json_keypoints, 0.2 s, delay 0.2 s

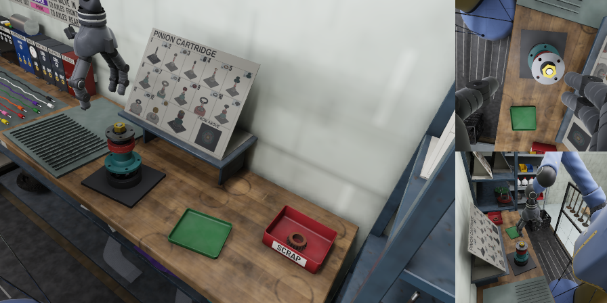R 513 106 334, -1 0 -100, 71 70 -1, 90, tips 0 -57 177, 15 55 178, -15 55 178. Base. Camera 528 -716 744, 33 74 -59, 94 -33 11
{"arm": {"points": [513.7, 106.7, 454.3, 474.0, 67.8, 334.7, 551.6, 145.0, 333.9], "thumb": [0.0, -56.9, 176.5], "index": [15.2, 54.8, 178.0], "middle": [-15.2, 55.4, 178.2]}, "base": [0.0, 0.0, 0.000]}

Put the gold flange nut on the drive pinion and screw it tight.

{"done": true}
